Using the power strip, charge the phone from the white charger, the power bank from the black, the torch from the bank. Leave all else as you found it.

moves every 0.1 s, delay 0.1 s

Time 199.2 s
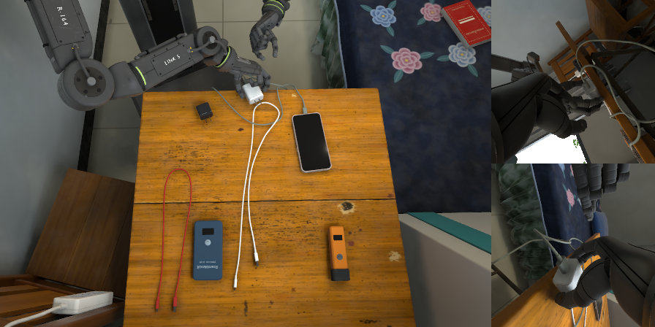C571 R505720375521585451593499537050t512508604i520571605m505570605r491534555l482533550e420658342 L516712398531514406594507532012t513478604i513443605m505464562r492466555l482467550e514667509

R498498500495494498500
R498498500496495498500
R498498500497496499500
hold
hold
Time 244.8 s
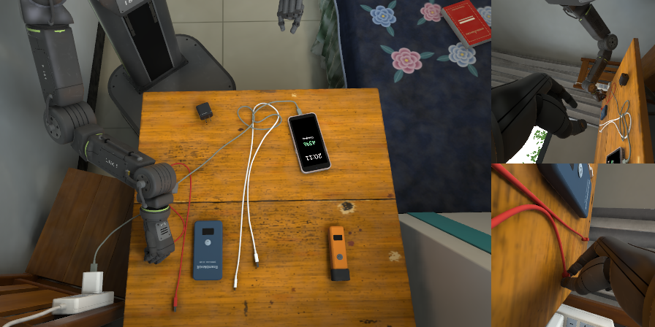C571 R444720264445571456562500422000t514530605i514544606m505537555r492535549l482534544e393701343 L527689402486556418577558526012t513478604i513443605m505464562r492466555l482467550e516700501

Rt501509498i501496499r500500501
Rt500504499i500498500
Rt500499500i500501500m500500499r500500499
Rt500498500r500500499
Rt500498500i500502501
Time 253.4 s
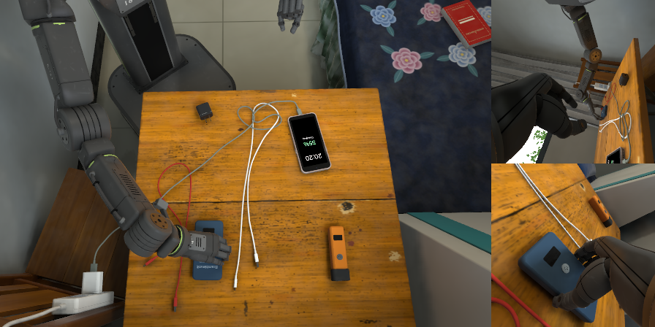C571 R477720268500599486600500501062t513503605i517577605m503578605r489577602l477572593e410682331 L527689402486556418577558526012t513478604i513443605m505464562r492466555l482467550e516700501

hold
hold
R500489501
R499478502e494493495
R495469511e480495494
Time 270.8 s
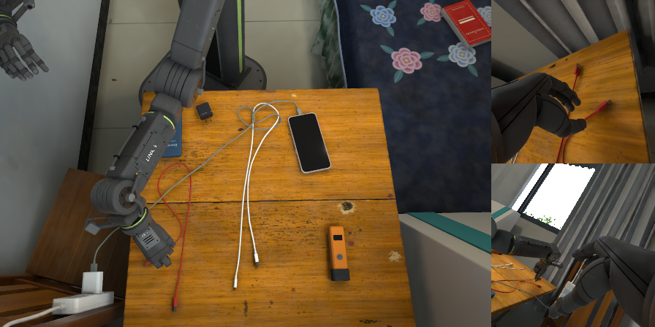C571 R386671360554561442522423440081t513492604i518585605m503586606r489587602l476585587e365688467 L449713266500600500441500581021t512477604i520444605m505444605r492466556l482467550e463678356

L487512491496498505500
L485514490496498505500
L488515492496498505500
L493515495
L497511498
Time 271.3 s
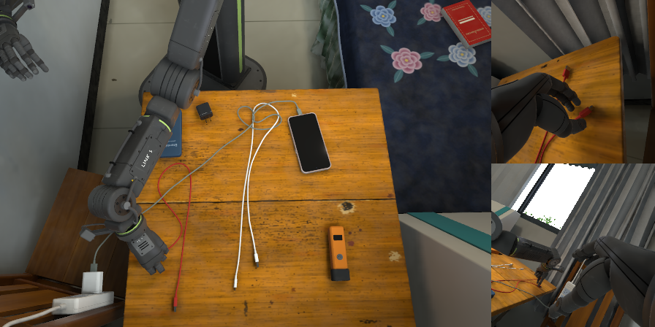C571 R386671360554561442522423440081t513492604i518585605m503586606r489587602l476585587e365688467 L445718263495600496439500579021t512477604i520444605m505444605r492466556l482467550e462676354

L500506500
hold
hold
Lt500497500i500501501m500502501
Lt500495500i500503501m500504501
Lt500495500i500504500
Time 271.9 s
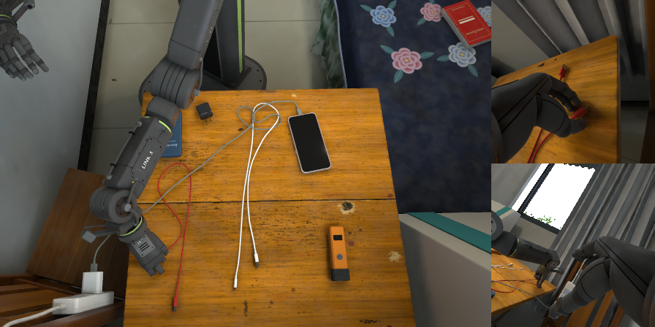C571 R386671360554561442522423440081t513492604i518585605m503586606r489587602l476585587e365688467 L444721262493600494438500579020t512477604i520444605m505445605r492466556l482467550e462675354

Lt500495500i500506500m500505500
Lt500496500i500506500m500505500
Lt500496500i500506500m500505500
Lt500496500i500507499m500504500
Lt500495500i500507500m500504501
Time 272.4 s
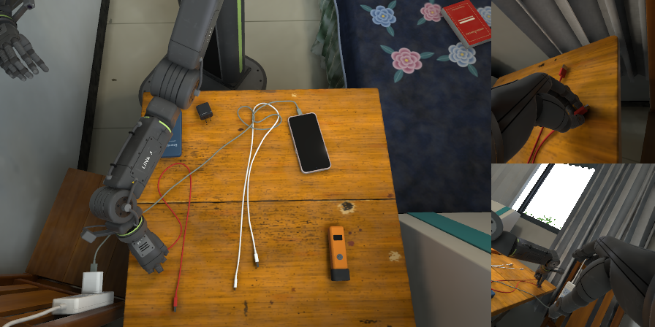C571 R386671360554561442522423440081t513492604i518585605m503586606r489587602l476585587e365688467 L444720262493600494438501579006t513470605i520452606m505452605r492466556l482467550e462675354

Lt500500499i499501500m500504501
Lt502484494i497508497m500506497r500500499l500500499
Lt504468483i496515492m499512492r500500497l500500498
Lt507459473i495521488m499517488
Lt507461474l501500498
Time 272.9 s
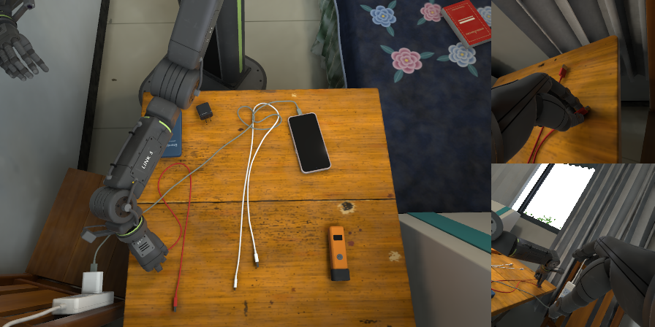C571 R386671360554561442522423440081t513492604i518585605m503586606r489587602l476585587e365688467 L444721262493600494438500579000t512468604i518455606m504455604r492466554l482467549e462675354

Li498523487m501515490r500500498l501499498
Li496523488m500516490r500500498
Lt506462474m499517490r500500498l500500498
hold
Lr500500498l500500498
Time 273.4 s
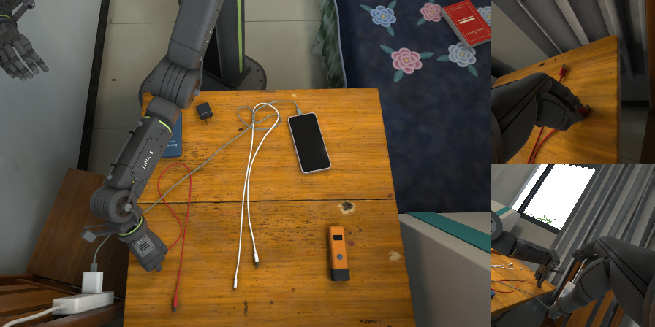C571 R386671360554561442522423440081t513492604i518585605m503586606r489587602l476585587e365688467 L444721262493600494438500579000t513466604i520454606m505455604r492466551l482466546e462676354

hold
L500501500e505499496
Lm498518489r500499498l500499499e516500491
Le526500487
Le531498483
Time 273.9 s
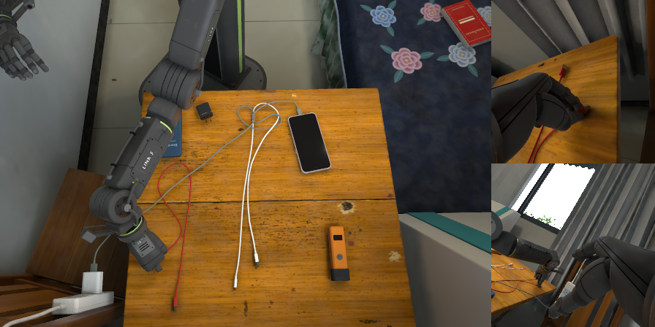C571 R386671360554561442522423440081t513492604i518585605m503586606r489587602l476585587e365688467 L444721262493600494438500578000t513466604i520454606m505455604r492466549l482466544e464676353

Le533495481
Le532491480
L500501502r499499499l500499499e530487479
Le527484478
Le525481478
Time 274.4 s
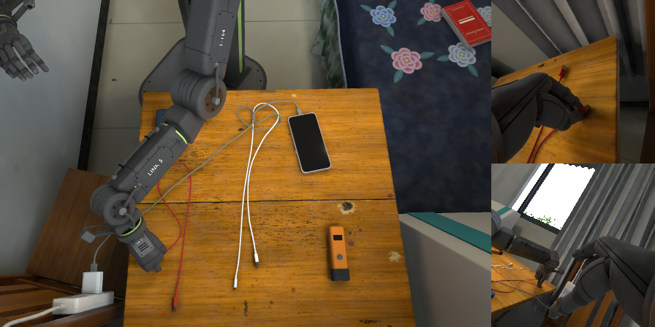C571 R386671360554561442522423440081t513492604i518585605m503586606r489587602l476585587e366688467 L444720262493600494438501578000t513466604i520454606m505455604r492465548l482465544e476674346

Le522479478
Le518476479
Le515474480
Le511473481
L502502501501500500500e508472482
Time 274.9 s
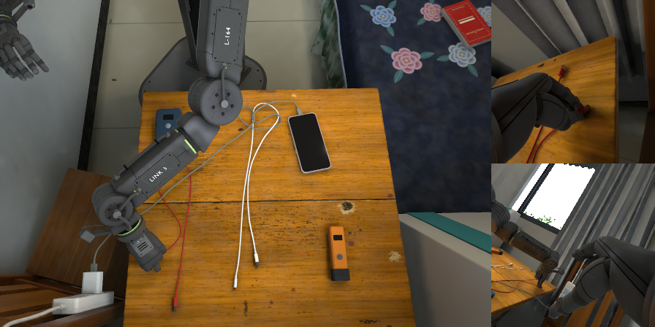C571 R386671360554561442522423440081t513492604i518585605m503586606r489587602l476585587e366688467 L443720262493600494438501579000t513466604i520454606m505455604r491465547l482464543e485665337

Le505471483
Le502470484
Le499470486
Le496470488
Le492470489
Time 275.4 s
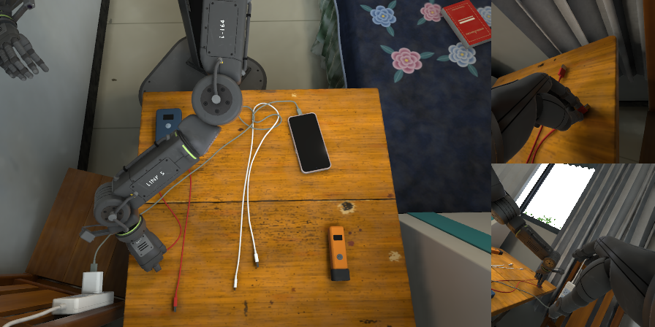C571 R386671360554561442522423440081t513492604i518585605m503586606r489587602l476585587e365688467 L443720262493600494438501579000t513466604i520454606m505455604r491465547l482464543e487653330

Le488470490
L502496501e491471491
L502486501e497473492
L500477505502499503500e508475493
L498471513506496509500
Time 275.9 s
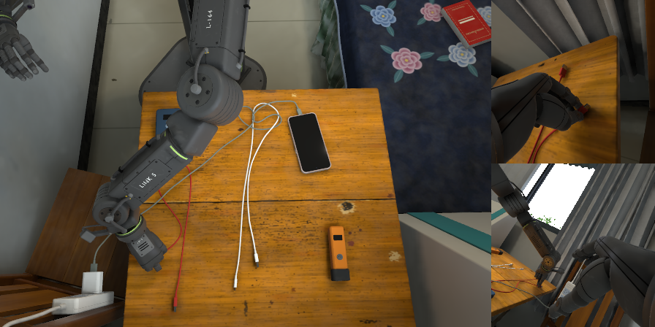C571 R386671360554561442522423440081t513492604i518585605m503586606r489587602l476585587e366688467 L444720262493600494438500578000t513466604i520454606m505456604r491465547l482464543e485641326

L496474523510493515500
L493481530513490521500
L492487534515489524500
L492490536516488526500
L492491537517488527500
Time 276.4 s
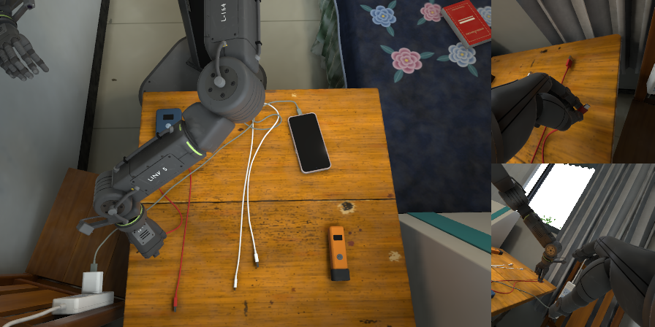C571 R386671360554561442522423440081t513492604i518585605m503586606r489587602l476585587e366688467 L442711271474596505433478571000t513466604i520454606m505456604r491465547l482464543e496635325

L491492537517488527500
L491493538517488527500
L491493538516488527500
L491493538516488527500
L491493538516488527500
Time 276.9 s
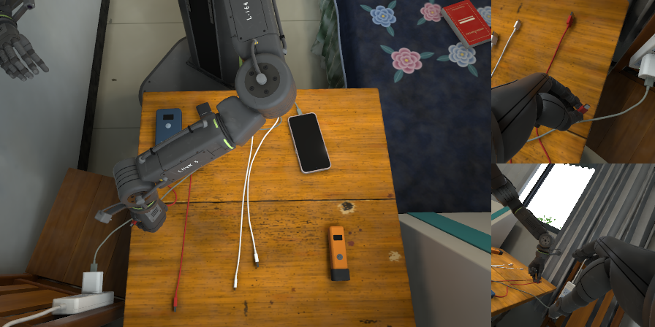C571 R386671360554561442522423440081t513492604i518585605m503586606r489587602l476585587e365688467 L437708286439578517437440550000t513466604i520454606m505456604r491465547l482464543e511636327

L491493538517488527500
L491494539517488527500
L491494537516489526500
L491495535514489524500
L492495530512491521500
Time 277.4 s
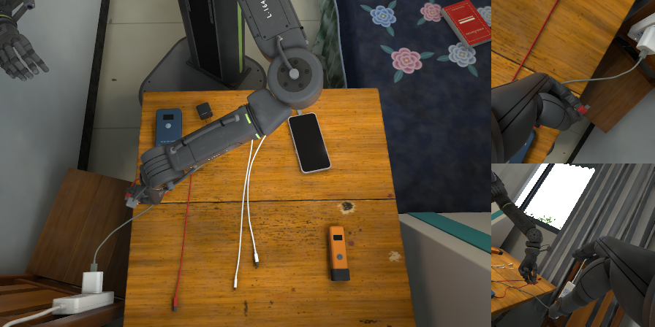C571 R386671360554561442522423440081t513492604i518585605m503586606r489587602l476585587e365688467 L433705301414547519458412523000t513466604i520454606m505456604r491465547l482464543e523639333

L494496524510493517500
L496497516507495512500
L498498509
hold
hold
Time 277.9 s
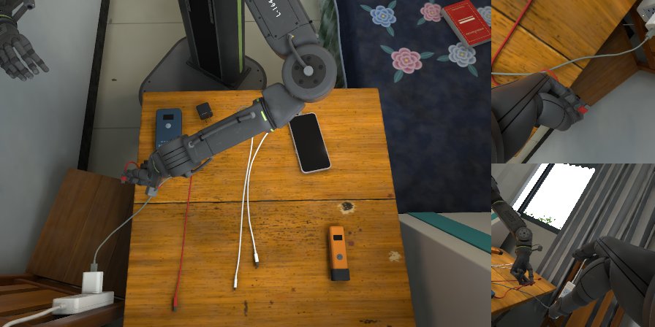C571 R386671360554561442522423440081t513492604i518585605m503586606r489587602l476585587e365688467 L431704309404525515476403508000t513466604i520454606m505456604r491465547l482464543e529641336

hold
hold
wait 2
L499499502
hold
hold
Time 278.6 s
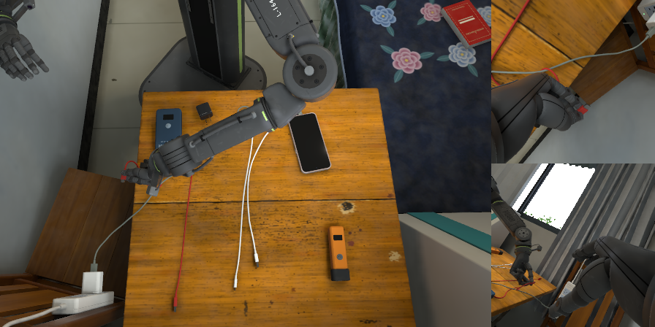C571 R386671360554561442522423440081t513492604i518585605m503586606r489587602l476585587e365688467 L430703310404523514477403507000t513466604i520454606m505456604r491465547l482464543e529641336

hold
B499500500
B491502504
B476504513
B461506521
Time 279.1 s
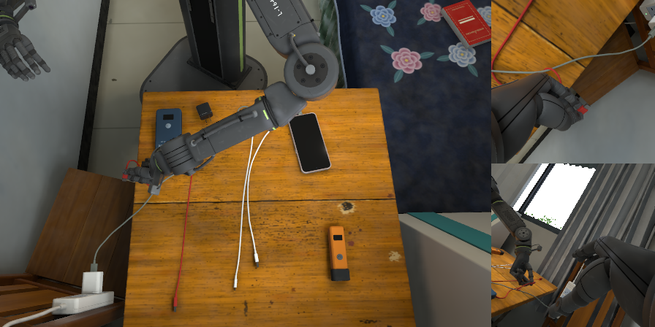C571 R388672361555561443523423440081t513492604i518585605m503586606r489587602l476585587e366688468 L432704311404524514477403507000t513466604i520454606m505456604r491465547l482464543e531641338

B452507526
B451507527
B457506524
L497502498 B470504517
B487502507
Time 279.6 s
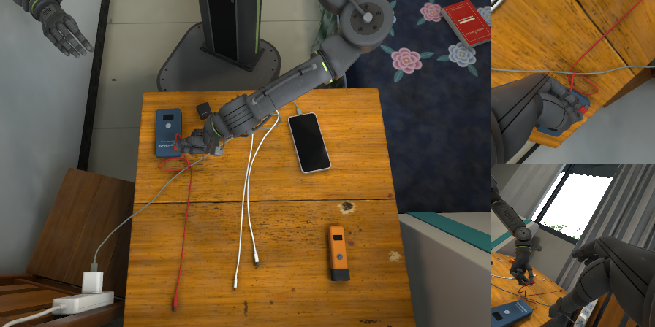C571 R413671375560561448529423443081t513492604i518585605m503586606r489587602l476585587e380688477 L462703329403523505477403505000t513466604i520454606m505456604r491465547l482464543e555641363

hold
hold
hold
hold
hold
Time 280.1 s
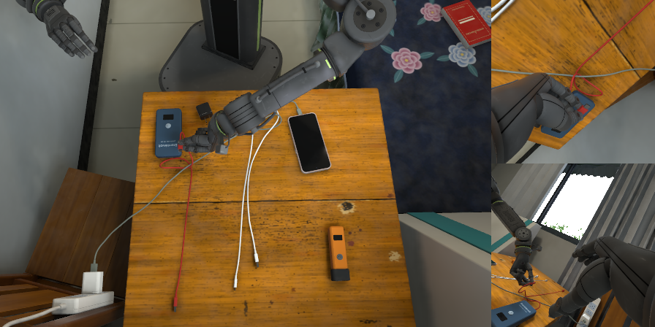C571 R414672374560561448528423443081t513492604i518585605m503586606r489587602l476585587e382688479 L462704329403524504477403505000t513466604i520454606m505456604r491465547l482464543e558641366

hold
hold
hold
hold
R505504497500497504500t500499500i500502499m500501500r500502500l500501499 L503498500
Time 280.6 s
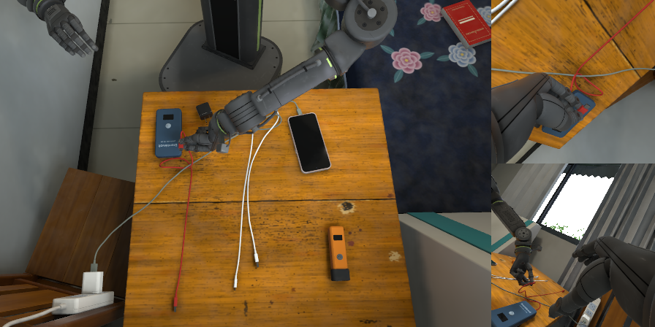C571 R414671375560561448529423443081t513492604i518585605m503586606r489587602l476585587e382688479 L463704330403524504477403505000t513466604i520454606m505456604r491465547l482464543e558641366

R510510492500493508500t500498500i500503499m500503500r500503500l500502499 L505498499
R516516485501489512500 L508497498
R521521480501485516500 L510497497
R525526476501483520500 L511496497
R528529474501481522500 L512495496
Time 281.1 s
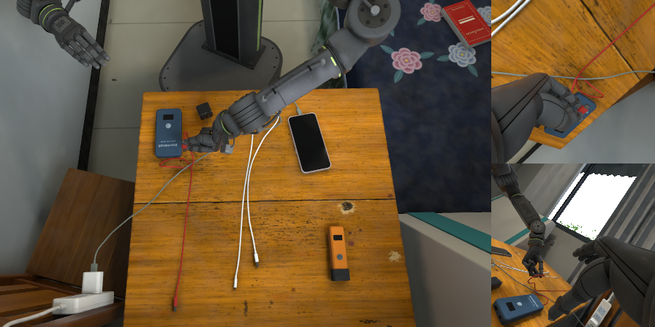C571 R418676371558568455543428446081t513490603i518587605m503589606r489590602l476587586e380687471 L465703329403524504477403505000t513466604i520454606m505456604r491465547l482464543e560641367

R529530473501480524500 L514495495
R530531472501479524500 L516494495
R531531472501479524500 L516494495
R531531472502479524500 L517494495
R531531473502479524500 L516495495
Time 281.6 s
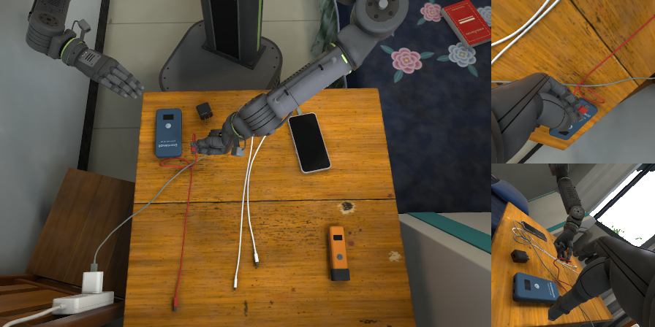C571 R429689360544585471576447462081t513490604i518588605m503589606r489590602l476587586e381683450 L470701327403524504477403505000t513466604i520454606m505456604r491465547l482464543e563639369

R531531473501479524500e514471441 L515495495
R532531473501479524500e514464441 L514495496
R530531473501480524500e518459441 L513495496
R527529475501481523500e524459445 L511496497
R524526478500483520500e529461451 L510496497
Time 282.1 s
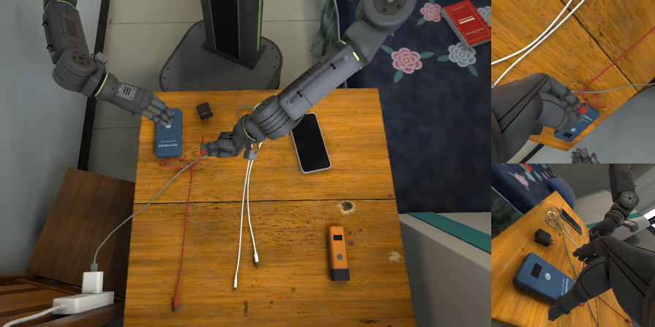C571 R443704347518597484597480489081t513490604i518588605m503589606r489590602l476587586e387671426 L477699324403524504477403505000t513466604i520454606m505456604r491465547l482464543e565637371

R519520483500486516500e531469462 L508497498
R514515487500490513500e529476472 L506497499
R509509492500494508500e520484483
hold
hold
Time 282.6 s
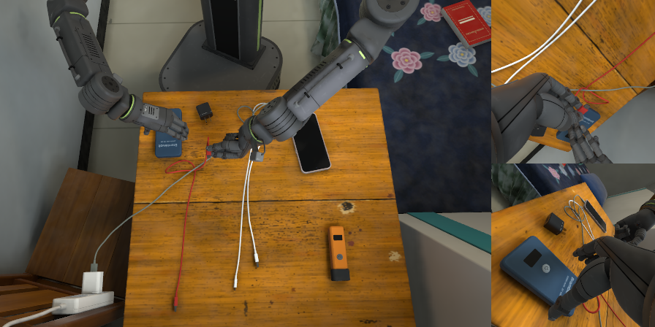C571 R449712341501599487600499505081t513490604i518588605m503589606r489590602l476587586e397659411 L480699323403523504477403505000t513466604i520454606m505456604r491465547l482464543e567636372

R500499501 L500498501
hold
hold
hold
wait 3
R498507508499500500500
